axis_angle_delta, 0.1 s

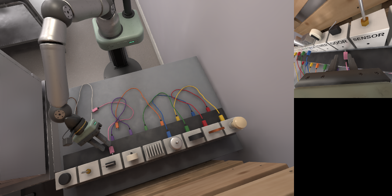R 777 -153 133, 65 47 -60, 21 -86 -46, 28. Camera 873 6 804, -35 10 -93, 29 96 0

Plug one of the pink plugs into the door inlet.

position: 0.3 0.3 -0.6; rotation: -0.84 0.44 -0.30 2.5; gripper: 2.4
